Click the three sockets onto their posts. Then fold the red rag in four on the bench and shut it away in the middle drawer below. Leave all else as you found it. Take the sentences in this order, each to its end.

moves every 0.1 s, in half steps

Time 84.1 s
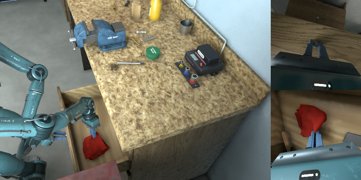C549 R455786412512593465433534566003e417698372 L419781408574562526466501594020e385713461

R487532537
R491524527498500498500
R494516517
R497508510
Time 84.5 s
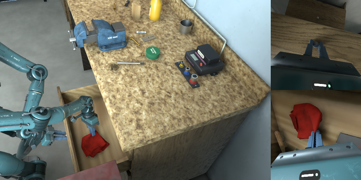C549 R453790417513592464433535566003e410700383 L419781408574562526466501594020e385713461

hold
hold
hold
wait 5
R500498500500500500520
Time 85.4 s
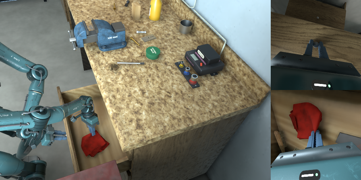C549 R453790417513592464433535566003e409701384 L419781408574562526466501594020e385713461

hold
R500498500
R500496502
R500496502
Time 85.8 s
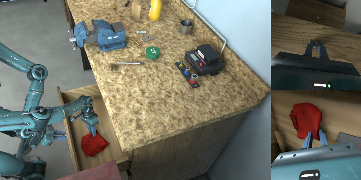C549 R453790417513592464433535566023e410700384 L419781408574562526466501594020e385713461

R498496502
R496490503
R495480505
R496458503504504502500e535474464
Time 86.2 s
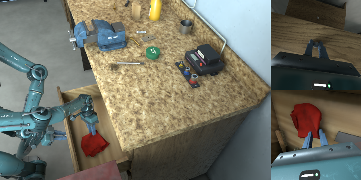C549 R453788418513592464433535566023e411699382 L419781408574562526466501594020e385713461

R494436497512508503500e555462432
R500416482520514504500
R503408472528518505500
R508402465531522508500
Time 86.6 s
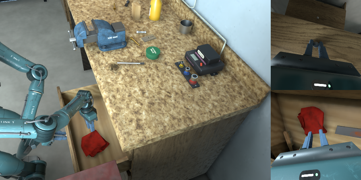C549 R452772415508596475439525575023e423691364 L419781408574562526466501594020e384713461

R507400463533522508500
R507404459531522508500e516462385
R506410450527520507527e507462394
R504420434518518504500e497466397
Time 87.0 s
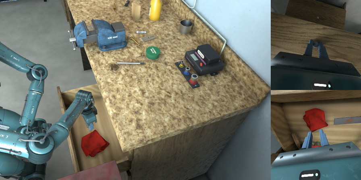C549 R454752406501600496450504587029e427683340 L419781408574562526466501594020e384713461

R500432415510516503500e490466402
R496440405504514502500
R496444399500512502500
R494446399498512500500
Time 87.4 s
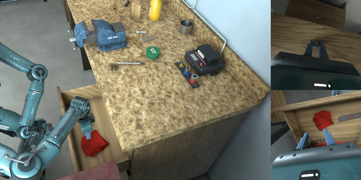C549 R453739388500600501460499591050e423677319 L419781408574562526466501594020e385713461

R496448405498512500500
R497460425500510500500
R498472447500506502500
R499486474
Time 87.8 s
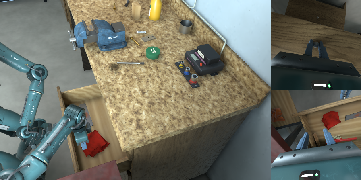C549 R453730372500600500466500594050e417672306 L419781408574562526466501594020e385713461

hold
hold
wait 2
R500500500 L513502508
L532502516
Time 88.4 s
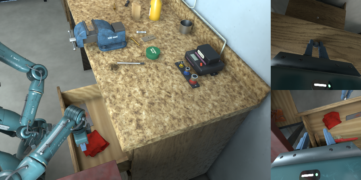C549 R453729371500600500466500594050e416672305 L419781408574562526466501594020e385713461

L565502526e518480514
L592502536e524472517
L606502541e524472517
L608502542e519476512
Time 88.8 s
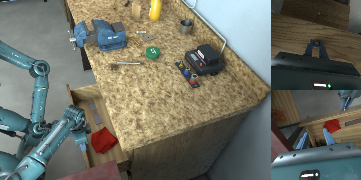C549 R453729371500600500466500594050e416672305 L434781414574563526466501594020e388708465

L604502541e517478506
L602502539e514480500
L602502539e513484494
L598502538e510488487
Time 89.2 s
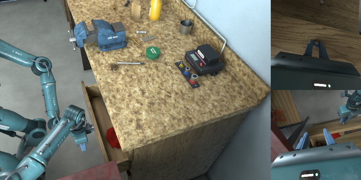C549 R453729371500600500466500594050e416672305 L455781422573563526466500594020e392704465

L587502533e508492483
L569502527e504496480
L548502518e502498482
L533502512
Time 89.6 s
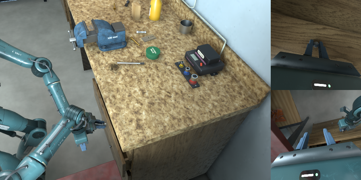C549 R453729371500600500466500594050e416672305 L470781427573562527466500594020e393702461

L521502509
L517504506
L513504506
L510504503
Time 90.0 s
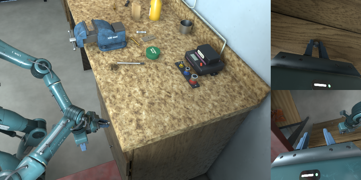C549 R453729371500600500466500594050e416672305 L474781429574562527466500594020e393702459

L506504503
L504504502
L500504500
L498504500
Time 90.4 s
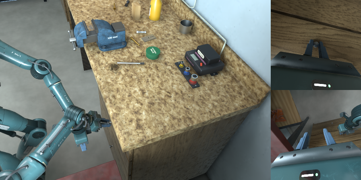C549 R453730371500600500466500594050e416672305 L476781430574562527466500594020e393702458

L500504500
L502504502
L502504502
L504504502
hold
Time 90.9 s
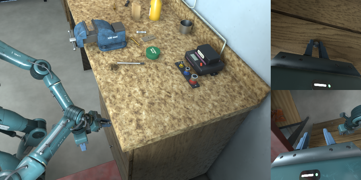C549 R453729371500600500466500594050e416672305 L477781430574562527466500594020e393702458

hold
L502504502500500500521
L501504504
L502502500
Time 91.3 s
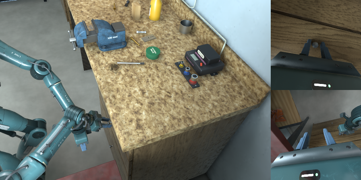C549 R453730371500600500466500594050e416672305 L477781430574562527466500594037e392703458

hold
hold
L496500500500500500504
L488498497
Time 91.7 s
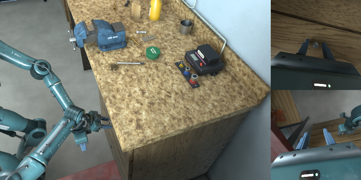C549 R453729371500600500466500594050e416672305 L477781430574562527466500594045e393703458

L477494491
L457488487
L439482486e508488545
L426474493e507484555
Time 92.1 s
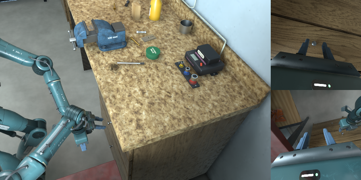C549 R453730371500600500466500594050e416672305 L467778427574562526466500594045e393701464

L417466500e505484559
L415462506e499484560
L418462508e498486552
L437470508e497490538
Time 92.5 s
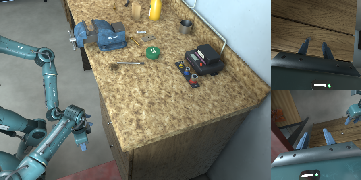C549 R453729371500600500466500594050e416672305 L450770429574562526467500594045e394698476

L457478507
L477490503
hold
hold
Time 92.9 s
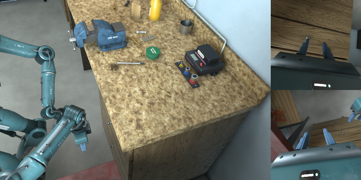C549 R453729371500600500466500594050e416672305 L445768429574562527466500594045e393698479

hold
hold
hold
hold
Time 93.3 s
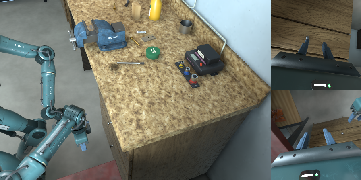C549 R453729371500600500466500594050e416672305 L446768429574562527466500594045e393698479

hold
hold
hold
hold
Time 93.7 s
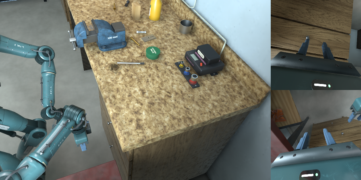C549 R453729371500600500466500594050e416672305 L446768429574562527466500594045e393698479

done
